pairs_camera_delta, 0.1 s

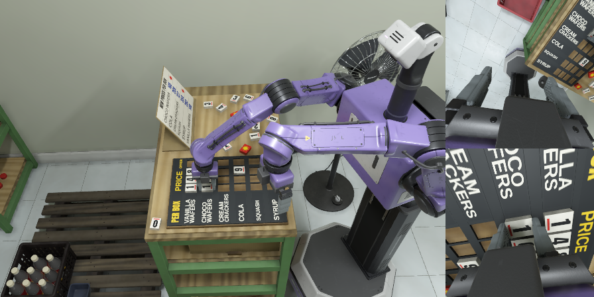R -61 146 1503, 5 66 75, -100 4 3, 43. L 138 120 1033, 5 66 75, -35 -69 63, 94. Base. Camera 1262, -5 -66 -75

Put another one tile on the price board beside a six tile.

R: position x=+0 y=+0 z=+1 rotation rx=+0.1 ry=+0.0 rz=+0.0 grip=+11 | L: position x=-1 y=+0 z=+0 | base forward=+0 left=+0 turn_left=+0.0
